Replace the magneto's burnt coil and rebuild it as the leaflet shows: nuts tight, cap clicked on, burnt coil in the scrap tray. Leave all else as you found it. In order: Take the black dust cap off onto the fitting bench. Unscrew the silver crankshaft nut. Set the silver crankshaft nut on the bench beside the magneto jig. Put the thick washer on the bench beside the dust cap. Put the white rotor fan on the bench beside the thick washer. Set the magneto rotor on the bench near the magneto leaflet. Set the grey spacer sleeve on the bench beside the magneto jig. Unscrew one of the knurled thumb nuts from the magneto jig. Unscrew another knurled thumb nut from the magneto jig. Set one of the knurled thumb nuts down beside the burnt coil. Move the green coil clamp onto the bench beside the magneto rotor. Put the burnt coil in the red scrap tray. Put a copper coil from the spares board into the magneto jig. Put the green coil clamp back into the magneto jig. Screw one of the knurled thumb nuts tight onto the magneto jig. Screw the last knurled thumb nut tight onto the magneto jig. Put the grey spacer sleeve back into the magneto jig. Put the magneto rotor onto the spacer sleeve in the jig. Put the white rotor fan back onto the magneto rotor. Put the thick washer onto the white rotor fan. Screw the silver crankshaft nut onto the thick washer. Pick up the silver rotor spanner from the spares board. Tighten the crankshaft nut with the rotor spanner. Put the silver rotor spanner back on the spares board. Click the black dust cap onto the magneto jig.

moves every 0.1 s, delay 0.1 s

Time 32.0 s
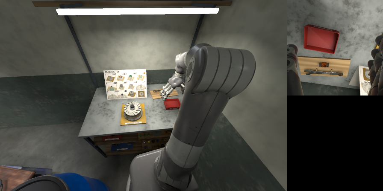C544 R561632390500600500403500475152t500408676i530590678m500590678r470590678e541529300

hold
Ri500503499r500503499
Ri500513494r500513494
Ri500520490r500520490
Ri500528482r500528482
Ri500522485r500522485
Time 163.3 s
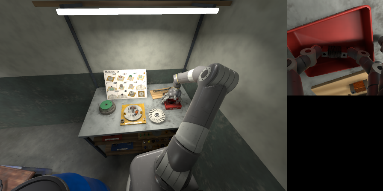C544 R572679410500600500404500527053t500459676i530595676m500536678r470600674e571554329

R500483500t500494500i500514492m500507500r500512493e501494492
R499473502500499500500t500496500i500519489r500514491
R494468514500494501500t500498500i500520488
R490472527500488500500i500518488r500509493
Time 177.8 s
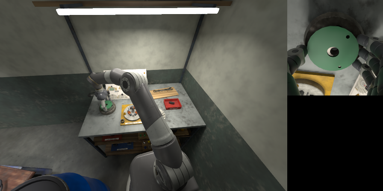C544 R414669396500600502479498598106t500431676i530551678m500560678r470552678e490567340

Rt500521500i500494499m500492500r500491500
Rt500522500i500490499m500491500r500489499
Rt500520500i500489499m500490500
R500498500t500520500i500488499m500489500r500488499
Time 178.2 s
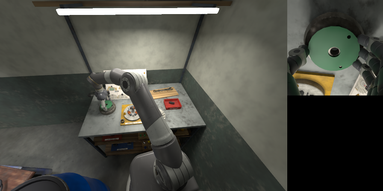C544 R414669396500600502479498598101t500435675i530552678m500560678r470552678e490567340

R500495500
R500486500
R501476500
R509469498
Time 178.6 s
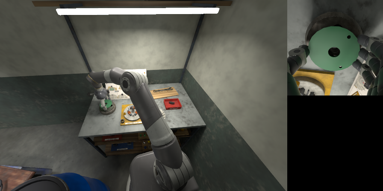C544 R415663396500600502479498598101t500435675i530552678m500560678r470552678e491564339

R520468495
R533476492
R543486489
R547492488
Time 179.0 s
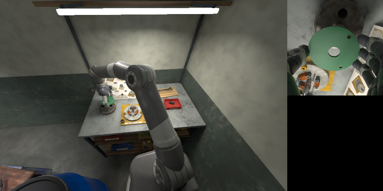C544 R428653393499600503479497598101t500435675i530552678m500560678r470552678e502552333

R548492488
R548492489
R548492489e530479481
R547493488
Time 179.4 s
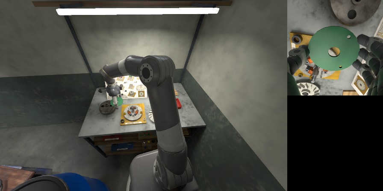C544 R450650388499600503478497598101t500435675i530552678m500560678r470552678e516541324

R547493488
R547493488
R546496489
R537509491
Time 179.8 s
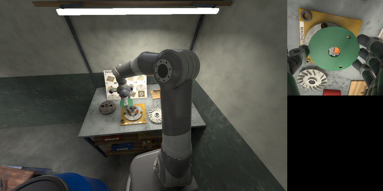C544 R470647382499600503479497598101t500435675i530552678m500560678r470552678e526533312

R525522494
R513526498
R504522499
R500513500
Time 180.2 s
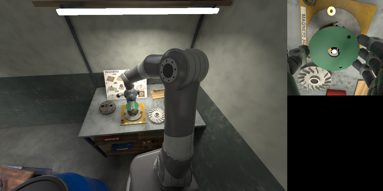C544 R477657381499600502479498598101t500435675i530552678m500560678r470552678e527533313

R500505500
R500501500
hold
hold
hold
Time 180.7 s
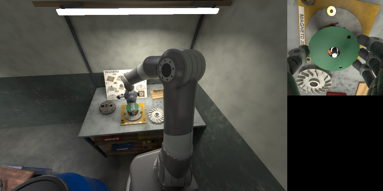C544 R477659381500600502479498598101t500435675i530552678m500560678r470552678e527534314

R500504500
R500510500
R500516500500499500500
R500520500
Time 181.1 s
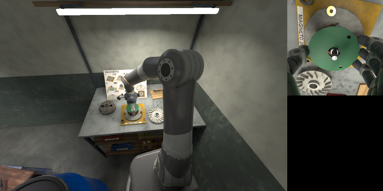C544 R477663381500600502478498598101t500435675i530552678m500560678r470552678e526535317

R500518500
R500513500
R500509500
R500507500
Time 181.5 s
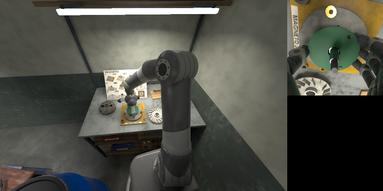C544 R477669381500600502478498597101t500435675i530552678m500560678r470552678e525537320

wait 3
Rt500515500i500491499m500492500r500491499
Rt500505500i500497500m500497500r500497500
Rt500499500i500501500m500501500r500501500
Rt500498500i500502500m500502500r500502500
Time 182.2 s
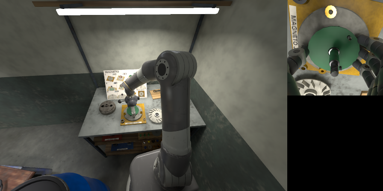C544 R477670381500600502478498597105t500433675i530553678m500561678r470553678e525538321

Rt500497500i500504500m500504500r500504500
R500498500t500496500i500504500m500505500r500504500
R500494500t500490500i500517500m500511500r500517500
R500489500499500500500t500490500i500518500m500511500r500518500
R500481500t500495500m500507500
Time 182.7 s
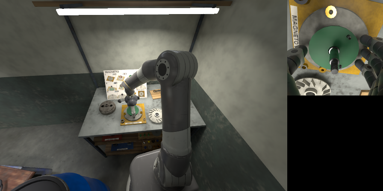C544 R477668381500600502478498597122t500425675i530566678m500570678r470566678e526537320

R501475500499500500500
R501478500
R500485501499500500500
hold
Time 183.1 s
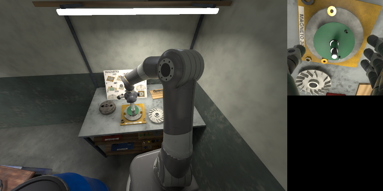C544 R477659381499600501478499597124t500425675i530573678m500573678r470573678e527534315

R500498500
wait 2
Ri500501500r500501500
Rt500497501i500509499m500503500r500509499
Rt500492502i500526494m500509501r500526495
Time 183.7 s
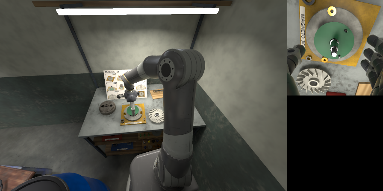C544 R477658381500600500478499597125t500425675i530573678m500573678r470573678e527534315

Rt500487501i500536489m500514500r500541486
Rt500487500i500541482m500514500r500539483
Rt500493500i500529483r500525486
Rt500494499m500504500r500511492
